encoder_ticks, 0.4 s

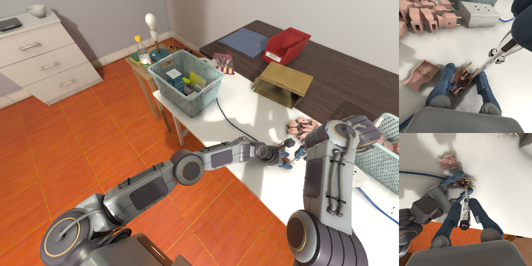R joints 108 -11 4 15 53 -88 124, 553 -173 117, 6 1 -100, 25 -97 1, 12. L joints 89 -17 48 31 -5 -19 119, 568 -168 15, 42 -78 -47, -88 -48 0, 38. Torso joints 252. Base. Camera 216 37 558, 42 28 -87, 55 -83 0
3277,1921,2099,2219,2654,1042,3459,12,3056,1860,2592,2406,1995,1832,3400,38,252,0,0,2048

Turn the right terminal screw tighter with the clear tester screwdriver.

3287,1921,2102,2232,2650,1047,3378,0,3055,1860,2592,2405,1996,1832,3399,30,252,0,0,2048
